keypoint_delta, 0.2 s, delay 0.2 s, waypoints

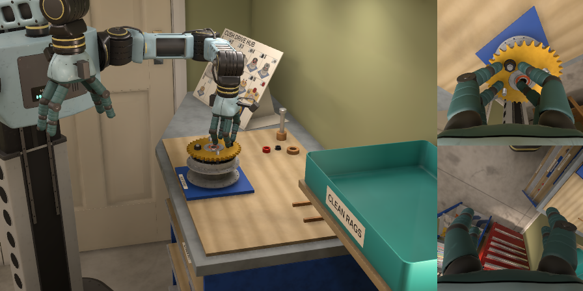R -277 413 1046, 0 100 0, 72 0 69, 112, tips 19 -66 131, 19 66 131, -19 66 131, -19 -66 131. L 17 647 1478, -6 100 3, -36 0 -93, 23, tips 19 20 131, 19 -20 131, -19 -19 131, -19 19 131. Base. Camera 785, 0 41 91, 100 0 0

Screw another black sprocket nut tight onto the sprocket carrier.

R500500501500500499500499499 L503500490543500495459500471t500499500i500500500m500500500r500500500 B500500500
